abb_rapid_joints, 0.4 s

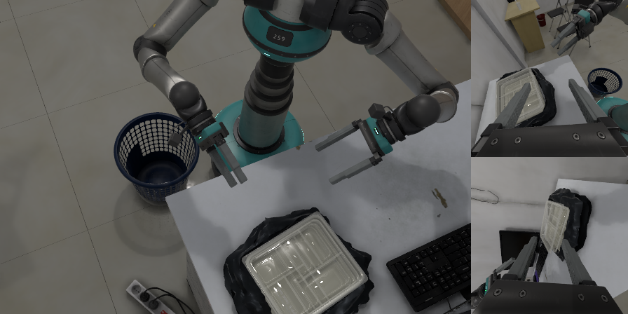R joints 31 33 -34 119 -122 51 77, 457 29 941, 51 78 -36, -11 -35 -93, 52. L joints 4 59 24 130 -84 78 -25, 369 211 1008, 52 -62 -58, -82 -56 -14, 80. Torso joints 168. Camera 920 104 1985, -44 -8 -89, -34 94 8
T_ROB_R: MoveAbsJ [30.8,32.6,-33.7,119.0,-121.8,51.1,77.3], vmax, fine, tool0;
T_ROB_R: g_MoveTo 52.0;
T_ROB_L: MoveAbsJ [4.0,59.1,23.9,129.9,-83.9,77.7,-24.7], vmax, fine, tool0;
T_ROB_L: g_MoveTo 80.0;
Set_torso [167.7];

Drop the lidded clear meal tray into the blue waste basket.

T_ROB_R: MoveAbsJ [24.6,20.9,-35.3,114.6,-135.5,43.5,82.1], vmax, fine, tool0;
